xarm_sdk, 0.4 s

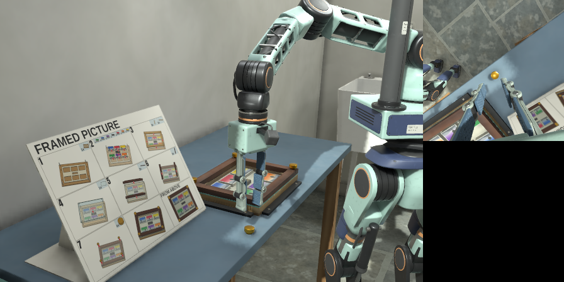R -275 553 82, -1 -1 -100, -53 85 0, 39. Base. Camera -1239 781 516, 95 -13 -29, -13 -99 2
arm.set_servo_cartesian([-274.8, 553.1, 82.3, 179.8, -0.9, -148.0])
arm.set_gripper_position(243)
base.move(0.0, 0.0, 0.0)

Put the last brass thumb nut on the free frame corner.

arm.set_servo_cartesian([-286.8, 552.3, 57.3, 179.7, -1.0, -138.1])
base.move(-0.1, 0.0, 0.0)
